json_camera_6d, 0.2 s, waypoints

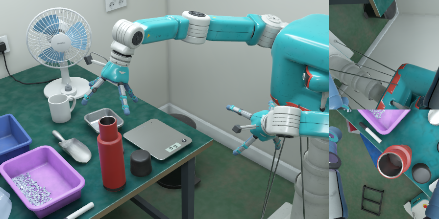R -171 -18 1262, -32 90 28, 73 5 68, 126, tips 0 -73 123, 103 0 102, 0 103 102, -103 0 102. L 255 53 1254, -19 11 98, -78 -62 -8, 126, tips 0 92 110, 91 0 111, 0 -91 111, -91 0 111. Camera 1718, -2 -84 -54
{"right": {"position": [-0.171, -0.018, 1.262], "rotation": [-0.598, -0.425, 0.679, 0.733, 0.053, 0.678], "gripper": 0.126, "thumb": [0.000, -0.073, 0.123], "index": [0.103, 0.000, 0.102], "middle": [0.000, 0.103, 0.102], "ring": [-0.103, 0.000, 0.102]}, "left": {"position": [0.255, 0.053, 1.254], "rotation": [-0.600, 0.774, -0.201, -0.778, -0.624, -0.081], "gripper": 0.126, "thumb": [0.000, 0.092, 0.110], "index": [0.091, 0.000, 0.111], "middle": [0.000, -0.091, 0.111], "ring": [-0.091, 0.000, 0.111]}}

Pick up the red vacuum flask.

{"right": {"position": [-0.175, -0.012, 1.258], "rotation": [-0.623, -0.434, 0.651, 0.706, 0.047, 0.707], "gripper": 0.126, "thumb": [0.000, -0.069, 0.123], "index": [0.098, 0.000, 0.107], "middle": [0.000, 0.098, 0.107], "ring": [-0.098, 0.000, 0.107]}, "left": {"position": [0.242, 0.104, 1.267], "rotation": [-0.578, 0.806, -0.125, -0.760, -0.588, -0.276], "gripper": 0.126, "thumb": [0.000, 0.092, 0.110], "index": [0.092, 0.000, 0.110], "middle": [0.000, -0.092, 0.110], "ring": [-0.092, 0.000, 0.110]}}
